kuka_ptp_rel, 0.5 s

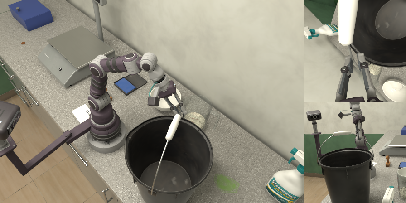R joints -6 7 9 64 -18 76 76, 297 111 1275, 50 23 -84, -53 -68 -50, 10. Camera 606 -292 1891, -48 45 -75, 67 74 1

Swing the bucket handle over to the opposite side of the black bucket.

PTP_REL {A1 5.36, A2 -23.28, A3 6.78, A4 30.20, A5 14.17, A6 -18.57, A7 -3.24}
